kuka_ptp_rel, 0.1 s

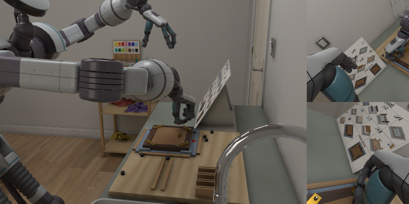R joints 119 16 -102 96 65 -45 39, 715 214 63, 1 2 -100, 61 79 3, 1, tips 24 43 133, 27 72 135, 9 56 79. L joints 83 95 -27 119 98 -75 14, 553 474 371, 0 0 -100, -97 25 0, 119, tips 21 14 152, 30 -130 154, 6 -130 154. Torso joints 418. Base. Camera 855 -1153 574, -19 94 -29, 98 19 -2

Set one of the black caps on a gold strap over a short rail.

R: PTP_REL {A1 -0.07, A2 0.03, A3 -0.06, A4 0.13, A5 -0.53, A6 0.03, A7 0.29}
R: GRIP(0.0)
